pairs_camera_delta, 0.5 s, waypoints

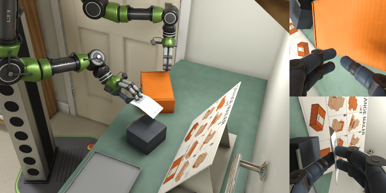R -30 4 1202, 83 44 -33, 13 -74 -66, 0, tips 0 -9 146, 12 3 145, -12 3 145. L 103 -136 1408, -7 99 -9, 3 9 100, 6, tips 0 13 146, 12 -11 147, -12 -11 147. Base. Camera 908, 2 -78 -62

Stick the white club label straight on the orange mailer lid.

R: position x=+60 y=-76 z=+71 rotation rx=+2.6 ry=-21.1 rz=-8.2 thumb thumb_x=+0 thumb_y=+11 thumb_z=-4 index index_x=+0 index_y=-8 index_z=-3 middle middle_x=+0 middle_y=-8 middle_z=-3 | L: position x=+0 y=+0 z=+0 grip=+1 thumb thumb_x=+0 thumb_y=+0 thumb_z=+0 index index_x=+0 index_y=+0 index_z=+0 middle middle_x=+0 middle_y=+0 middle_z=+0 | base forward=+0 left=+0 turn_left=+0.0
